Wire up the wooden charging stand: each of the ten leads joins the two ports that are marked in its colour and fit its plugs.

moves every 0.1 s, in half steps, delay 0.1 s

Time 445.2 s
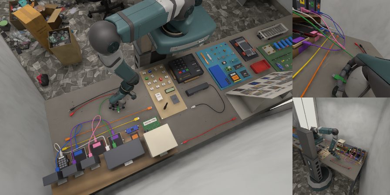C568 R466723320508591459402500481002t519534606i519557607m507544565e473591337

hold
hold
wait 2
R498480494
R493450488t499509496i501492496m500500501
R485426476500496500500t501516492i503486491
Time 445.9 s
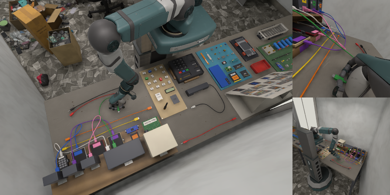C568 R465720320508591460402500481002t518534606i519557608m507544565e474585337

R477418470t501515493m500500499
R467416462501496502500t501511495i502490494m500501498
R460418457i502489494
R460420453502496499500
R457424450m500500499
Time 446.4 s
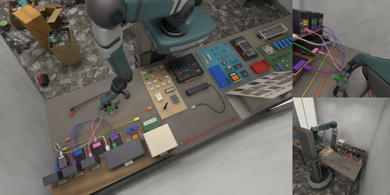C568 R457698310509592461402500478002t518534606i518557608m507545563e481561341

R454430445500496500500
R449440438501496502500
R446454431501494502500
R444466425
R441476422500496500500
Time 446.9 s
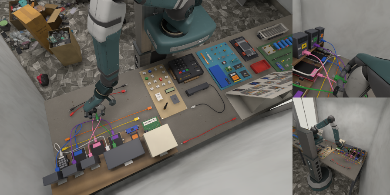C568 R443682293510592462403500474002t518534606i518557608m507545563e487552343

R441484422501494502500
R442488419501494502500t501512494i502488493
R442490419500496500500t501514492i503486491
R446502418500496500500t502516491i504484490
R453516418501494502500t502519489i504482488
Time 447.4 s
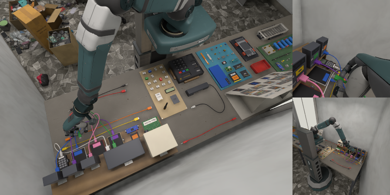C568 R428678271512593464405500470002t518534606i518557608m507545563e485561337

R466528418500492503500t502521487i504481486
R480534423498492501500t503523486i505479484
R495532436498494501500
R506524448498494501500
R506514471t503522485
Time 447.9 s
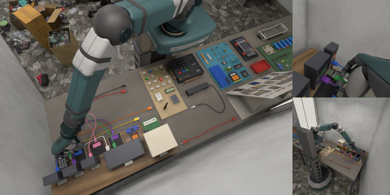C568 R422686251514593465407500464001t518535607i519557608m507545563e483578329

Rt502519488i504482486
Rt501515491i503485489m500501498
Rt501511494i502489492
R502500499t501510495i502489493m500500499
R501500494504498499500m500499501
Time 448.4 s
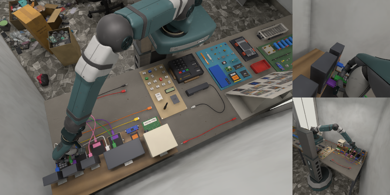C568 R422687249514593465407500463002t518535607i518557608m507546561e483579329

R501500492506496498500
R500500493
hold
hold
hold
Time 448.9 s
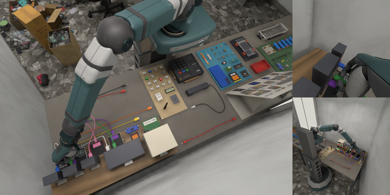C568 R422687248515593468408501461002t518535607i518557608m507545562e484580328

R502498499
hold
R500498497
R502500496
R504500495
R504500495t501512494i503488492
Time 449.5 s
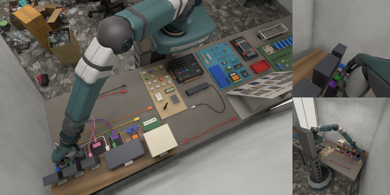C568 R423687247515593468408501461002t518535607i518557608m507545562e484581328

R502500496500500500500t501514492i503486490
Rt502516491i504484489
R500500497t502518489i504482487
Rt503520487i505480485
Rt503522486i505479484
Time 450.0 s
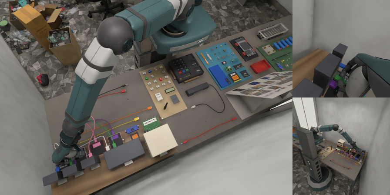C568 R423687247515593468408502461001t517535607i518557608m507545562e484581328

R500500500
R498498504
R499498506
Rt503521487i505480485
R502498499t503517490i504483488m500501499
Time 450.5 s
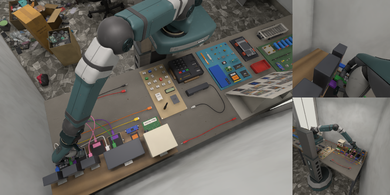C568 R423687247515593468408501461001t517535607i519557608m507545562e484580328

Rt502513493i503487491
R502500496t501510495i502489493
R504500495t502513493i503487491
Rt502515492i503485490m500499501
Rt503517490i504483488
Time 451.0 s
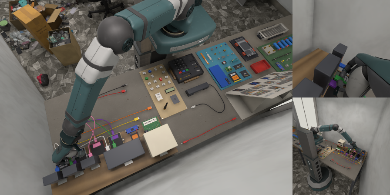C568 R423687247515593468408502461002t517535607i518557608m507546561e484580328

Rt503519488i504481486
Rt503521486i504480484
Rt504522486i505479484
R500500500
R498500504
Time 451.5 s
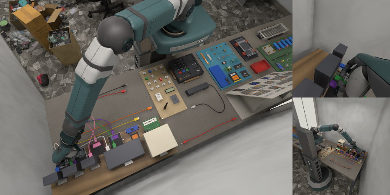C568 R423687247515593468408502461001t517535607i519557608m507545562e484580328

hold
R496500501t503519488i504482486
R499500498t502515492i503485490m500501499
R500500497t502511494i502489492
R502500496i502488492
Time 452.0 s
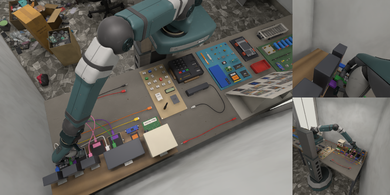C568 R423686247515593468408502461002t517535607i519557608m507545562e484580328

R501500494t503514492i503486490m500500501
R501500494t503516491i504484489
R502500496t503518489i503482487
Rt504521488i504481486
Rt504523486i505479484
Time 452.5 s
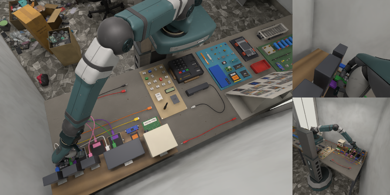C568 R423687246515593468408502461002t517534607i518557608m507546562e484581328

hold
R502500499
R500500500t505522486
hold
R500498500
